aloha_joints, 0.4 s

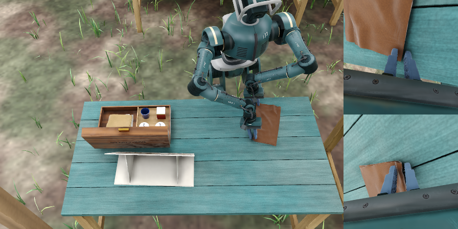R joints 91 32 -117 103 60 -51 116, 504 -100 21, 38 14 -91, -45 -84 -32, 17. L joints 96 -3 -119 112 84 -79 87, 294 6 22, 14 27 -95, -46 -83 -31, 15. Torso joints 372. Base. Camera 1305 -705 1558, -57 11 -82, 24 97 -4
[1.672, -0.058, -2.076, 1.954, 1.458, -1.373, 1.516, 0.13, 1.597, 0.561, -2.049, 1.800, 1.055, -0.887, 2.024, 0.16, 0.372, 0.000, 0.000, 0.000]

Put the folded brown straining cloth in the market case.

[1.731, 0.158, -1.927, 2.071, 1.537, -1.266, 1.342, 0.28, 1.760, 0.485, -2.060, 1.796, 1.341, -1.128, 1.868, 0.28, 0.370, 0.000, 0.000, 0.000]
